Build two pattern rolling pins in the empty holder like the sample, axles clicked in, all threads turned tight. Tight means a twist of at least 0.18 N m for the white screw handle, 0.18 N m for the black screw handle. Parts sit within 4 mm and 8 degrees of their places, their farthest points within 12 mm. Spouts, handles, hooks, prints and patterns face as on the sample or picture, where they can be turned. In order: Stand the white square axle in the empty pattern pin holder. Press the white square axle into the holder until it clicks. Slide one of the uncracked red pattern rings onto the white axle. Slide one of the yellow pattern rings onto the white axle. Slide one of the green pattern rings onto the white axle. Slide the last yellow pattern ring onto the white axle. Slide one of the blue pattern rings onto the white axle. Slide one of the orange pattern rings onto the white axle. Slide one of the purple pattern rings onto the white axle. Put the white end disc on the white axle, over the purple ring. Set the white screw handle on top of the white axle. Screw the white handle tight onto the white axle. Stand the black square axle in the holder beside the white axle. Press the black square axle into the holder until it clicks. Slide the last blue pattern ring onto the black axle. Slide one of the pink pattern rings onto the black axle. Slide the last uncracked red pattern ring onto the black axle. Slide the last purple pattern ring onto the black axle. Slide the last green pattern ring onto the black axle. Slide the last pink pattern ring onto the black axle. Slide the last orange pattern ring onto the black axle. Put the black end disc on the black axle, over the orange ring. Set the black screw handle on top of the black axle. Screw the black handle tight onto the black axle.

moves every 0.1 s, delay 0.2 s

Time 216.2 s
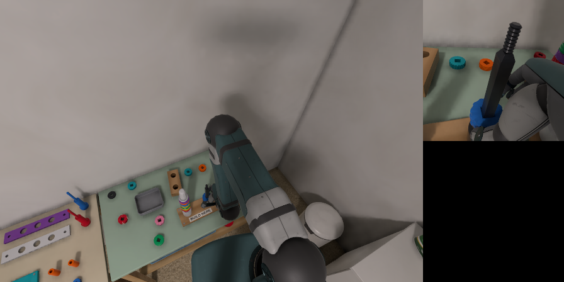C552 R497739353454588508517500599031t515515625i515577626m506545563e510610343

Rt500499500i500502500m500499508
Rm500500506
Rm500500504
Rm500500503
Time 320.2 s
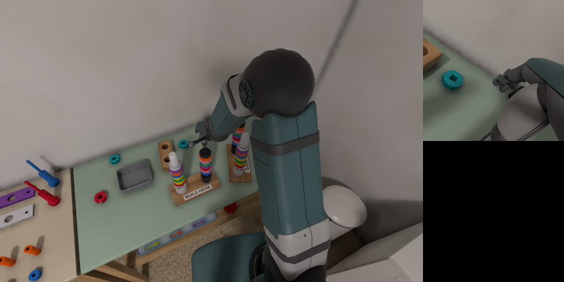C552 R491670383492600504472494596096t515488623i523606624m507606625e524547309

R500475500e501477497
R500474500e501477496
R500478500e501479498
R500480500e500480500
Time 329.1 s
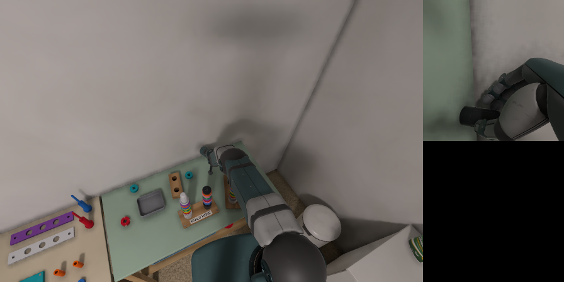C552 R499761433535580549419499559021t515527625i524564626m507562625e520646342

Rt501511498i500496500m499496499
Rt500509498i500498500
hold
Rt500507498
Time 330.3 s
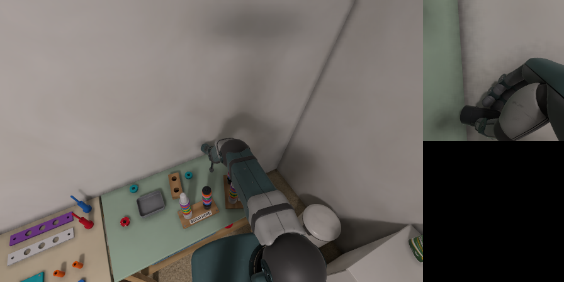C552 R501751431535580548420500560017t516530624i523560625m507563625e520631346

R498463459499498500500
R498466456499498500500t499507499
R497468454499497500500t498506498
R497469453500497500500t498506499
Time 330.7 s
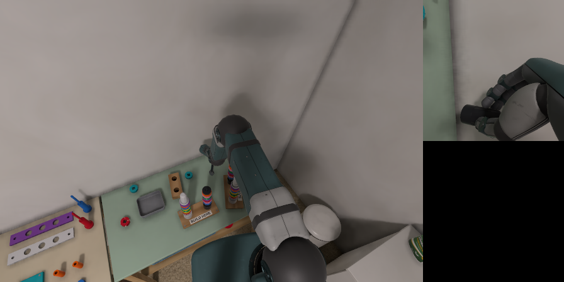C552 R500735414534581549418500557015t516530624i523558624m506563625e516608346

R497470453500497500500t498504499i500501501m501495498
R498471452499496500500t498503499
R498472452499496500500i500502501m500496499
R497472452500496500500t499502499
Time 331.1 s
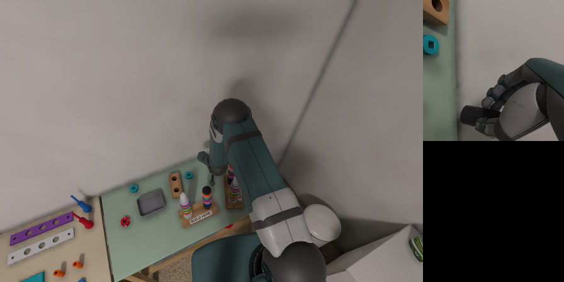C552 R498723393531580551415500552017t515529624i523559625m507563625e513591341

R497472452500495500500t499502500i500502500m500497499
R497472452499495500500
R497472453499495500500t500502500m500498499
R497474454500494500500
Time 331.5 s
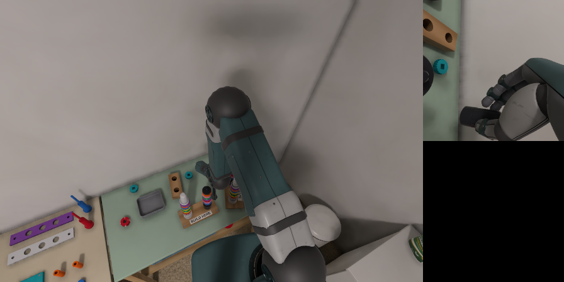C552 R497711372527580553411500546019t515528625i523561625m507563625e510578334

R497482461500495500500
R498491471499496500500
R499503483
R499510493500499500500t500503499
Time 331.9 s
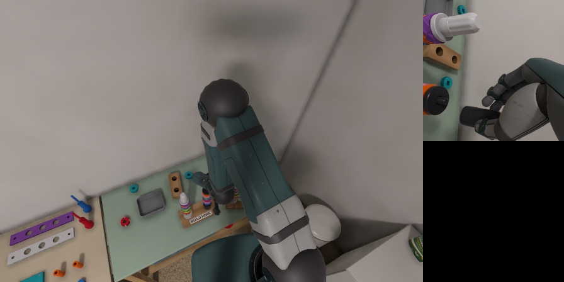C552 R496703355523581554408500539019t515528625i523561625m507563625e507570327

R500508499
R500502500m500497499
Rt500504499i500499500
hold
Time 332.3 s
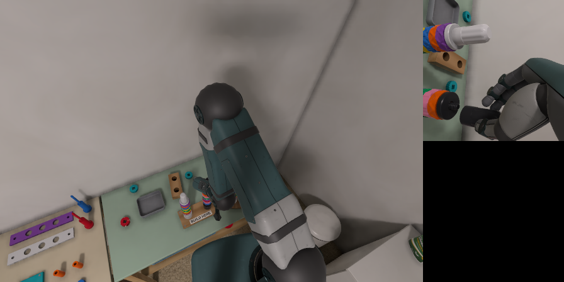C552 R496706353523581555408500538019t515528624i523561625m507563625e505574329

hold
R498502497500499500500
R497503494
R497505493500498500500
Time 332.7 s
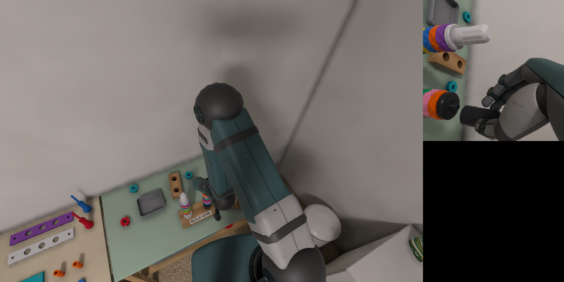C552 R495706353522581555407500537018t515528624i523560625m507563625e505574329

R497506494
R498507496
R499506498
R500504500500500500500
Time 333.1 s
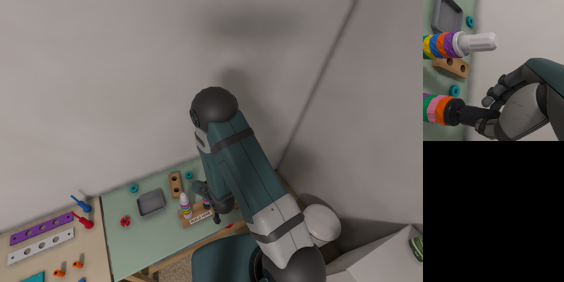C552 R494709350521581555407500536018t515528624i523560625m507563625e502577329

hold
Rm500496499
Rt500505499m499495498
Rt500506499i500499500
Rt500507499m500494498
R500501500499501500500t500508498i500498499m500494498
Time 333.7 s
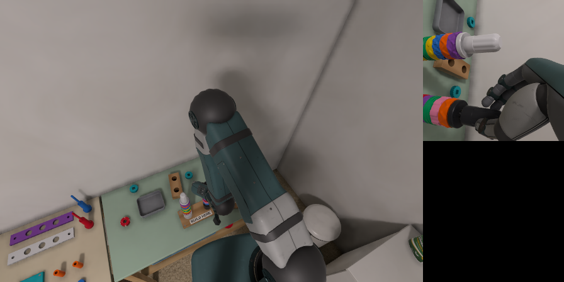C552 R494709351521581555407500535017t515529624i523560625m506563625e502578330

R500500501496503502500t500506498
R501500502493507503500t500504499i500501500m500495499
R501500503488512506500t500503500m500496499
R501499503484517509500t500505499i500501500m500495498
R501499504483521511500
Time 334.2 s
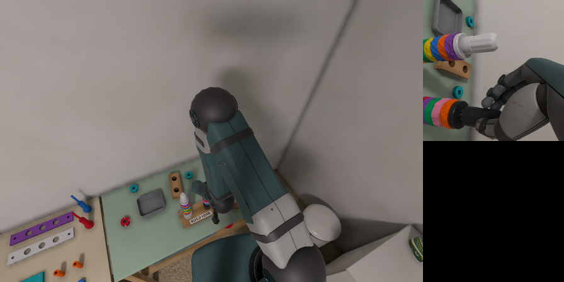C552 R494709351522585547409500542017t515529624i523559624m507563625e504574329

R502500504484523512500t500504499
R503501503485524512500t500505499
R503501502487524513500t500507499i500498500m499492498
R504501501489524513500
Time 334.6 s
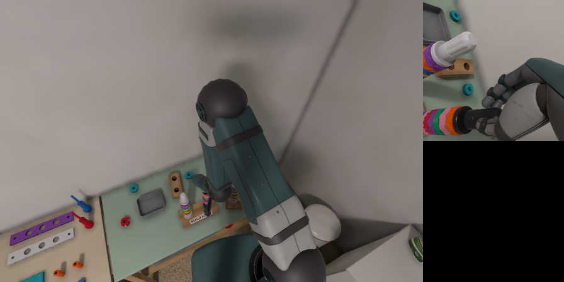C552 R494709351517597519427499568017t515530624i523559624m507564625e508569327

R505501501490524514500t500507498
R505502500492524514500t500503499i500501500m499492498
R506503499493524515500t499501499m499493498
R506503498494524516500t499500500i500502501
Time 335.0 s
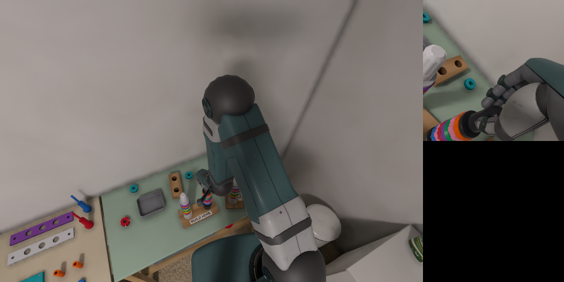C552 R494709352500600501456499590015t516532624i523558624m507565625e511568328

R506503497496524517500i500502501m500494499
R506503496497523518500t500502500i500500501m500492498
R506503495498521518500i500499500
R505503495499516514500t500501500i500500499
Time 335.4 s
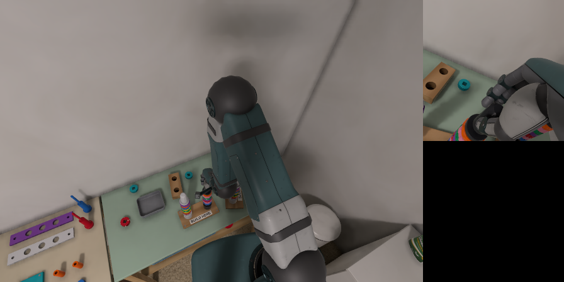C552 R494709352474597499490498599018t515531624i523560625m507567626e512572331

R504503495499511510500t500499500i500501500m499492498
R503503495499506505500m499492498
Rm499493498
R502502496
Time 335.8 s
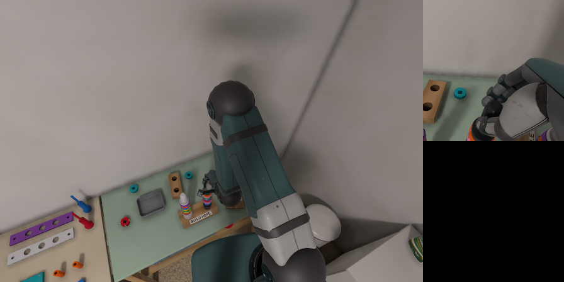C552 R495709352457590506511499599019t515531624i524562625m507568627e512576333

Ri500501499m499494498
Rm499493498
Ri500501500m499492498
Rm499490497
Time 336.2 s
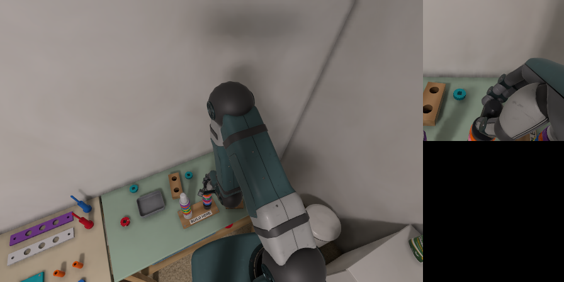C552 R495709352457590506512499599020t515531624i524563625m507569627e512576333

Rm499489497
Rt500492500i500507500m499496497
Rt500483500i500518499m498506497
Rt500485500m498508497
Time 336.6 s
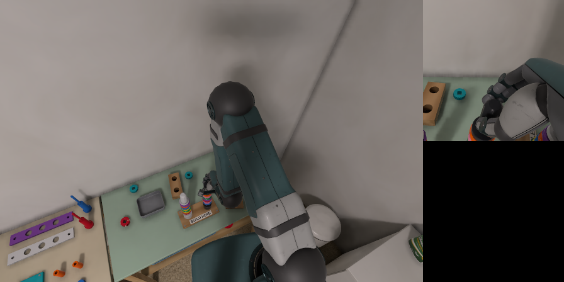C552 R495709352457590506512499599021t515531624i524564626m507569626e512576333

Ri500509500m499508498
Ri500501500m500506500
Rm501503501
Rm501501502
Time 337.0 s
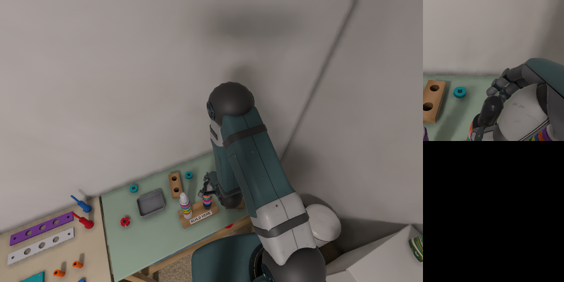C552 R495709351457590505512500599049t515515624i524581625m505577623e512577334

R500500500501496497500
R499500501501492492500
R497499502501484486500
R496499501502476479500
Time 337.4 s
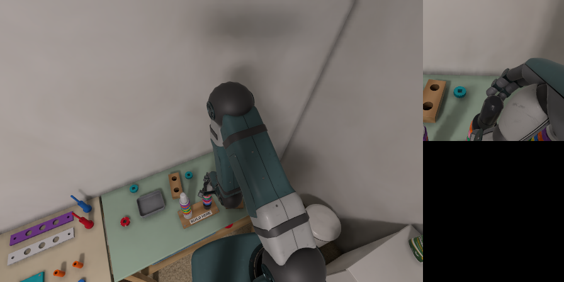C552 R495709351460592504508499600051t515514624i524580625m506580625e512575333

R495500501503466473500
R495500501503458469500
R495501500503454468500
R495501499503451469500
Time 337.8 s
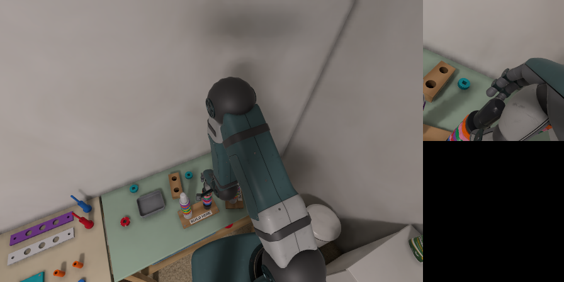C552 R495710352493600498465500594051t515514624i524580625m506579625e511569328

R495502498503449471500
R496502497502448472500
R498502497502447474500
R500503497501446476500
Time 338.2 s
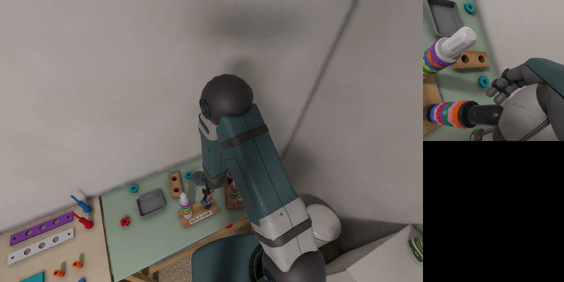C552 R495710352535592516415525546051t515514624i524580625m506579625e507566324

R501503497500446477500
R502502497499445479500
R503502498498444481500
R505502499497444483500
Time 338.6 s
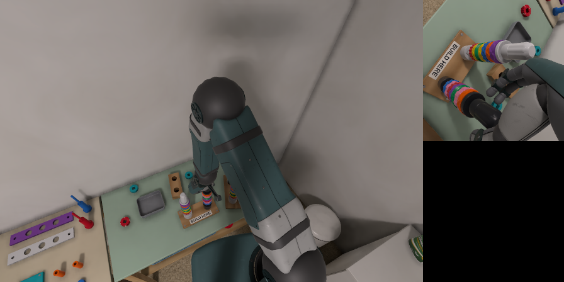C552 R495711352539577550421556475051t515514624i524580625m506579625e504566322

R506501500496445485500
R506501501494447487500
R505500502494454491500
R504500503494463494500
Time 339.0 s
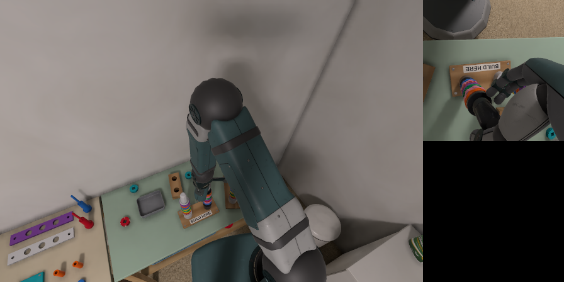C552 R496711352506574567481567428051t515514624i524580625m506579625e505567323

R503500503495474496500
R502500501497485498500t500506500i500494500m500494500
R501500500499493499500t500512500i500488500m500488500
Rt500512500i500488500m500488500
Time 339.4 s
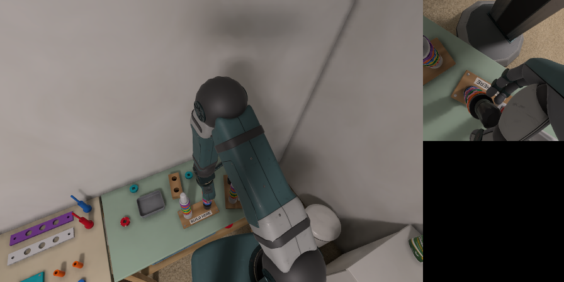C552 R496712352481580557525560424050t515514624i524580625m506579625e506567324

Rt500510500i500490500m500495500
Rt500497500i500499500m500500499
Rt500503499m500496499
Rt501508498i499498499m500494498
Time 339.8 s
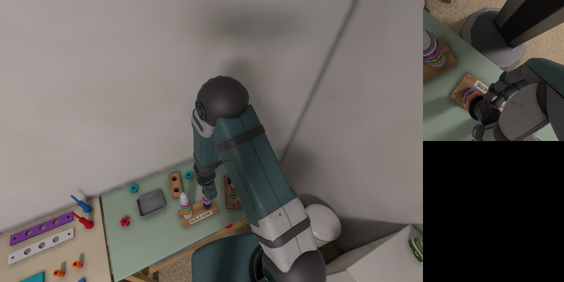C552 R496712352479580556528560425035t515520624i524569625m506571626e507567324

Rm500495499
R500500500500503500500
R498500500501517500500t501508498m500494498
R496500500501533500500t501509498i499497499
R495500501501546500500t501510498m500493498
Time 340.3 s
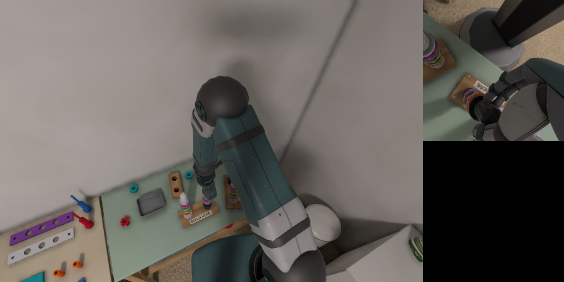C552 R496712352486580558520560422034t515522624i524569625m506572626e506567324

R494501502501554500500t501509499
R494501503501558500500
R495500504501559500500
R496500506501559500500
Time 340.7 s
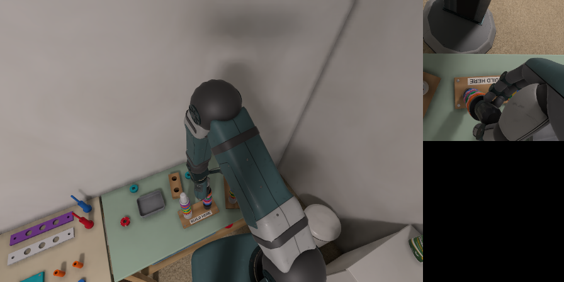C552 R496712352531580551460560431034t515522624i524569625m507572625e503569324

R497501506501559500500
R499501507501559500500
R501500507501559500500
R502500507501559500500
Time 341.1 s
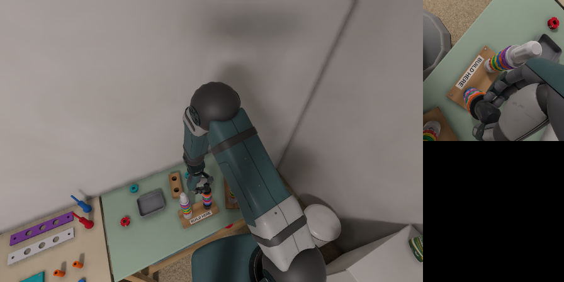C552 R495712353560580508421560488034t516522624i524569625m507572625e504571327

R503501506500559500500
R505501506500559500500
R506500505500559500500
R506500503500558500500
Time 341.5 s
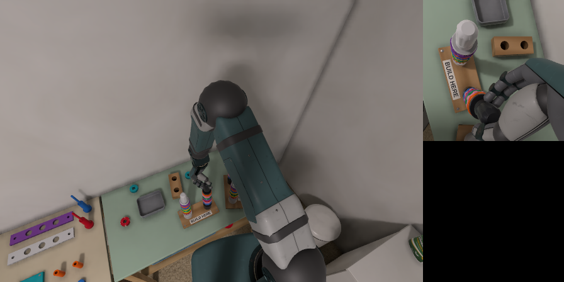C552 R495712354544580459442560555034t516522624i524569625m507572625e509572330

R507500502500558500500t499509498
R507500501499559500500
R507501499499559500500
R507501498499558500500
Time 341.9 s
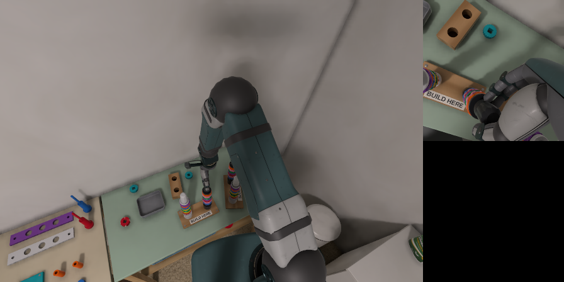C552 R496712354495580441506560580034t516522624i524569625m507571625e514571331

R506500496499558500500
R505500495499559500500
R504500494499559500500
R502500494499559500500
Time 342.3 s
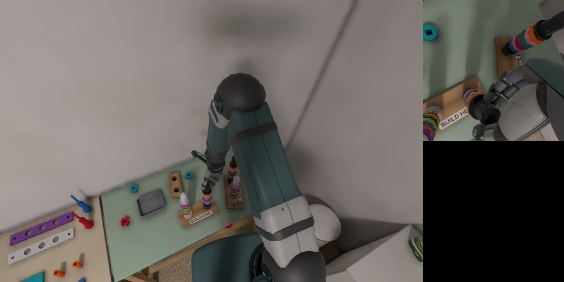C552 R497712354450580467566560546034t515521624i524568625m507571625e516569330

R500500494499559500500
R499500494500559500500
R498500494500557500500
R497500496500551500500
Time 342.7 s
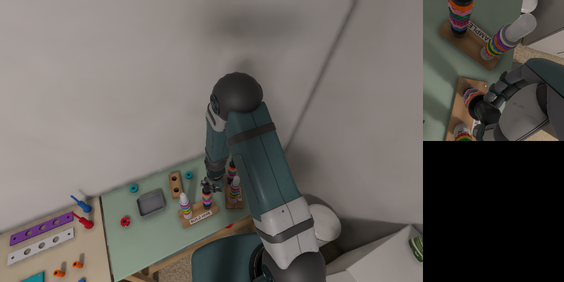C552 R497712353442580517576560477034t515521624i524568625m507571625e512567328

R497500497500541500500
R498500499500524500500
R500500500
hold
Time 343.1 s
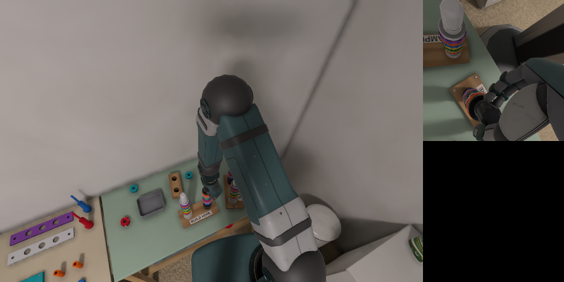C552 R496712353463581546551559437033t515522624i524568625m507571625e509567326

hold
Rt500507499i500498500m500495499
Rt500502500i500499500m500498500
Rt500499500i500501500m500501500
Rt500497500i500503500m500503500
Rt500496500i500505500m500505500
hold
Ri500504500m500503500
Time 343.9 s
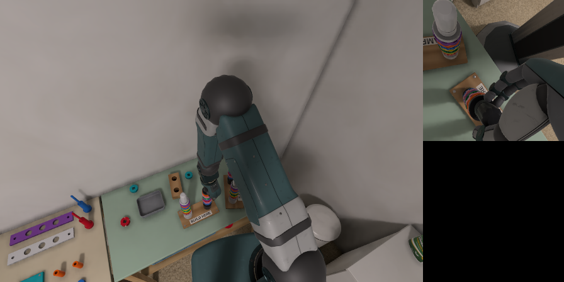C552 R497712353463580546550560437039t514519624i524572625m506574626e509567326

Ri500503500
R500500500501497500500t501499500
R501500501500483500500i500502500
R503500503500467500500
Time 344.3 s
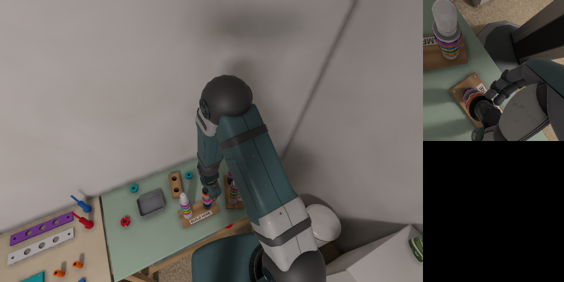C552 R496712353462580546551560439045t514517624i524576625m506577626e509567326

R503500505500454500500
R503500506500446500500
R501500506500442500500
R499500506500441500500
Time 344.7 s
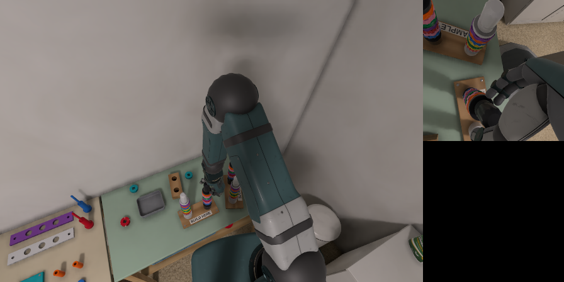C552 R497712353442580513578560481046t515516624i524577625m506577626e513567328

R498500506500441500500
R498500506501441500500
R496500504501441500500
R495500503500441500500
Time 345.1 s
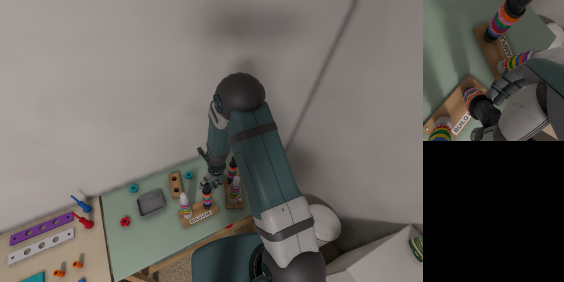C552 R497712354453580463563560549046t515516624i524577625m506577626e516569330

R494500502500442500500
R494500501500442500500
R494500500500441500500
R494499498500441500500
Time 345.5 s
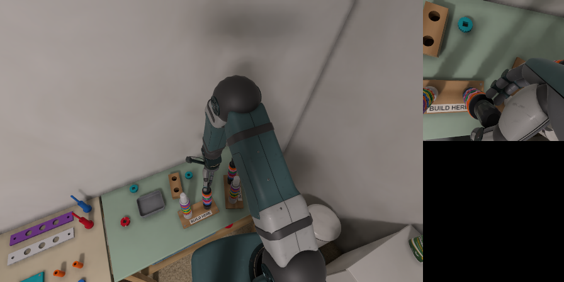C552 R496712354499580440501560580046t515516624i524577625m506577626e513572331

R495499497500441500500
R496500496500442500500
R497500495500442500500
R497500494500441500500
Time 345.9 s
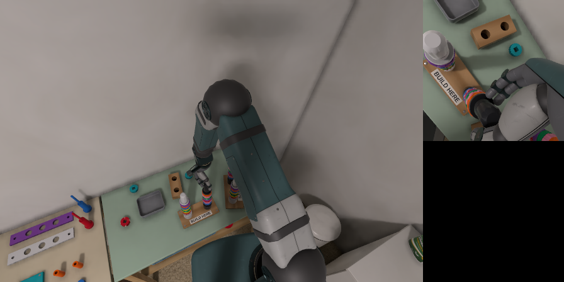C552 R495712354546580462438560551046t515516624i524577625m506577626e508573330

R499500494500441500500
R501500494500442500500
R502500494500442500500
R503500494500441500500
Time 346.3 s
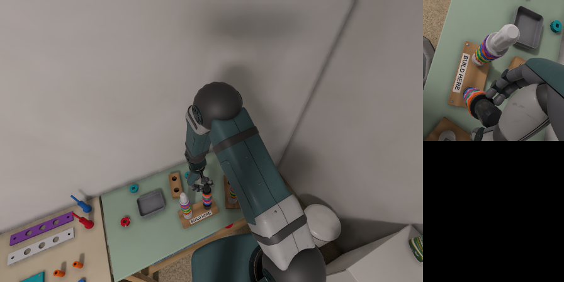C552 R495712353559580513422560484046t515516624i524577625m506577626e504571326

R504500495500441500500
R505500496499442500500
R506500498499442500500
R507500499500443500500
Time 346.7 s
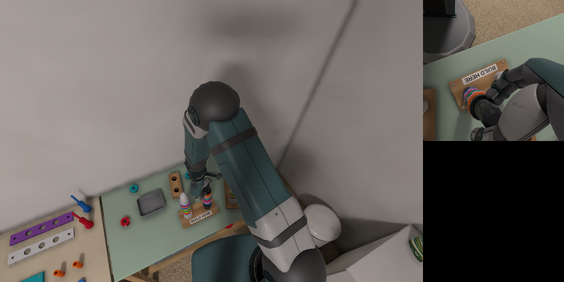C552 R496712352527580554464560429046t515516624i524577625m506577626e503569324

R506500500500449500500
R504499501500459500500t500506500i500495500m500494499
R502499500500477500500t500512500i500489500m500488499
R500500500500492500500t500512500i500489500m500488500
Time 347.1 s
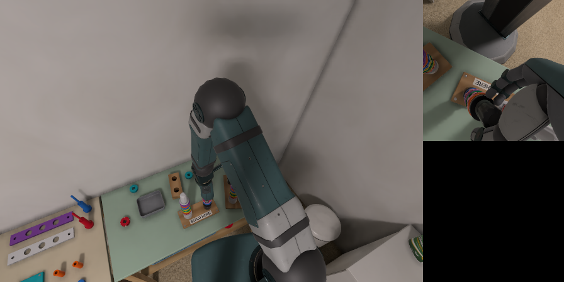C552 R496712352483580558523560423044t515517624i524576625m506576625e506568325

Rt500501500i500502500m500501500
Rt500505499i500504500m500500499
Rt500509498i499502500m500498498
R500500500500503500500
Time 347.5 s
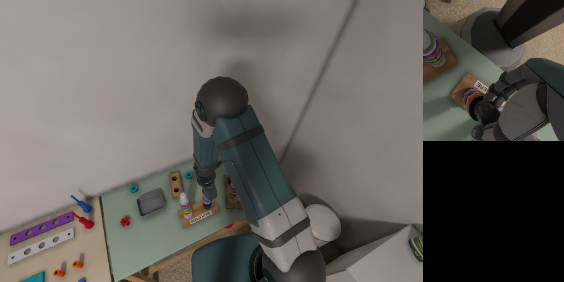C552 R496712352479580556528560425036t516521625i524572625m507572625e506567325

R498500500500517500500t500510498i500495499m500493498
R496501499500533500500i500496499
R495501500501546500500
R494501501501555500500
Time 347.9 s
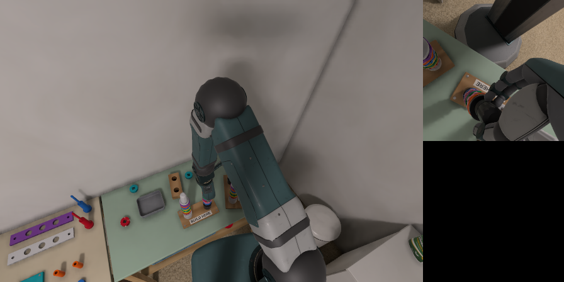C552 R496712352494580559508559420033t515523624i524570625m507573625e505568324

R494501503501559500500
R495501504501559500500
R496501505501559500500
R497501506501558500500
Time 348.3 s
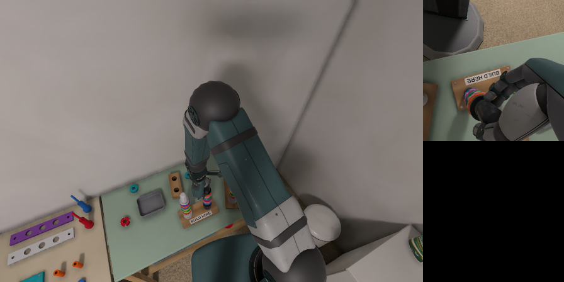C552 R495712353542580543445560442034t515523624i524570625m507573625e503570325

R498501507501558500500
R500500507501559500500
R502500507501559500500
R503501507500559500500
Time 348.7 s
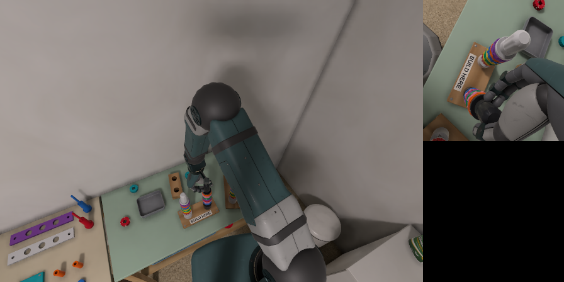C552 R495712353560580495420560506034t516523624i524570625m507573625e505572328

R504501506500559500500
R505500505500559500500
R506500504500558500500
R507501503500558500500
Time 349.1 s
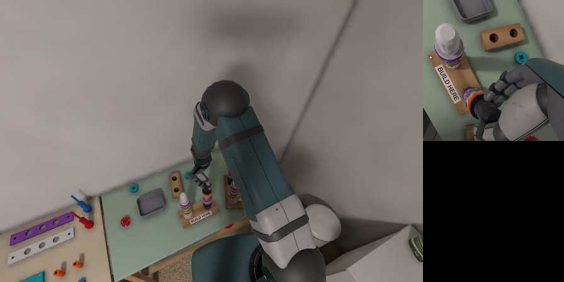C552 R495713354533580450455560567033t516523624i524570625m507572625e510573330

R507501501499559500500
R507500499499559500500
R507500498499559500500
R506501497499559500500
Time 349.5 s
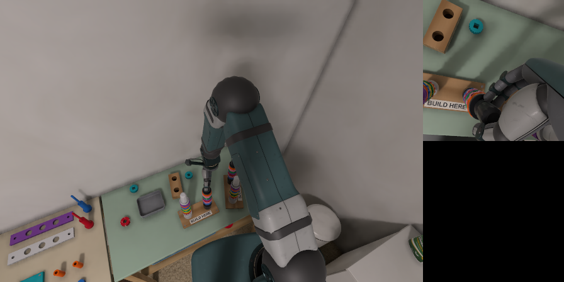C552 R496713354482580443523560577033t516522624i524570625m507572625e514571331

R505500496499558500500
R504500495499558500500
R502500494499559500500
R501500493499559500500
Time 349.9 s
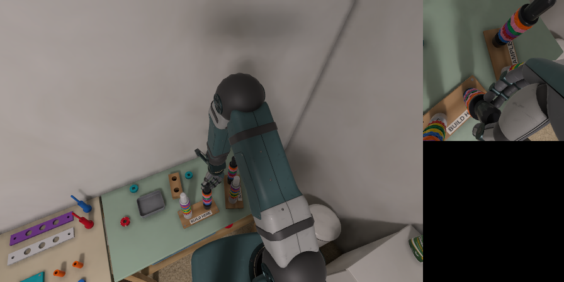C552 R497713354444580478574560530034t515522624i524569625m507572625e515569330

R500501494500559500500
R498501494500557500500
R498500495500550500500
R498500497500541500500
